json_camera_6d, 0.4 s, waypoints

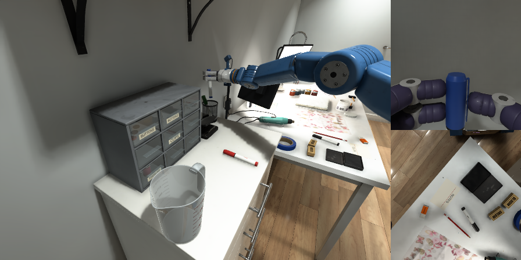R 841 -191 685, 1 87 50, -98 11 -17, 126, tips 0 -75 146, 12 74 147, -12 74 147. L 58 -263 856, -70 -26 67, 72 -28 64, 17, tips 0 18 130, 12 -16 131, -12 -15 130. Camera 438, -1 -87 -50
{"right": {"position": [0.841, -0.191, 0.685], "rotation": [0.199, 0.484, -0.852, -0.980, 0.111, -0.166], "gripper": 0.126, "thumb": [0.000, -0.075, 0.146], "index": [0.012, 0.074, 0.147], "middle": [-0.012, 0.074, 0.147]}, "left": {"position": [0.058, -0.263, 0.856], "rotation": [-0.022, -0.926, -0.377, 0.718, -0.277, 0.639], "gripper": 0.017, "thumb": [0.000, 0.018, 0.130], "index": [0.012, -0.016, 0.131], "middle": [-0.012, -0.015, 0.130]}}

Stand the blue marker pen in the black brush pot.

{"right": {"position": [0.841, -0.191, 0.685], "rotation": [0.199, 0.485, -0.852, -0.980, 0.111, -0.166], "gripper": 0.126, "thumb": [0.000, -0.075, 0.146], "index": [0.012, 0.074, 0.147], "middle": [-0.012, 0.074, 0.147]}, "left": {"position": [0.056, -0.212, 0.885], "rotation": [-0.022, -0.926, -0.377, 0.717, -0.278, 0.639], "gripper": 0.002, "thumb": [0.000, 0.016, 0.129], "index": [0.012, -0.013, 0.129], "middle": [-0.012, -0.012, 0.129]}}
